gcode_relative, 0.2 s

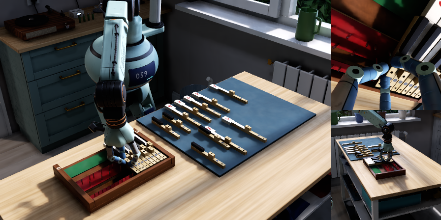R 502 -414 58, 1 9 -100, 6 99 9, 14, tips 0 -4 144, 18 7 146, -19 9 146. Base. Camera 1322 -957 837, -64 56 -52, 66 75 -1

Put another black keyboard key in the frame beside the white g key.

G91 G1 X0.0 Y0.0 Z0.0 A0.0 B0.0 C0.0 S35.7
M100 (thumb) 0.0 -13.7 1.1
M100 (index) 6.2 5.5 -0.2
M100 (middle) -4.5 4.7 0.0
